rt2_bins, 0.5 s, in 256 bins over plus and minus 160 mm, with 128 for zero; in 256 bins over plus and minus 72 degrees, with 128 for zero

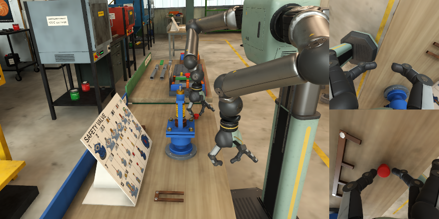R 318 -254 810, 0 0 -100, -94 -35 0, 34, tips 0 -26 145, 23 102 129, 0 26 146, -23 102 129. L 323 322 875, 0 0 -100, 99 16 0, 30, tips 0 25 129, 23 -102 129, 0 -23 131, -23 -102 129. Base. Camera 586 1058 1434, -6 -91 -40, -100 8 -4

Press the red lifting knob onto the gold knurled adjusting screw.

0 128 128 128 128 128 128 235 128 144 122 128 125 130 128 104 118 128 127 129 128 128 128 128 128 128 194 128 128 128 128 128 128 128 128 128 128 128 128 128 128 128
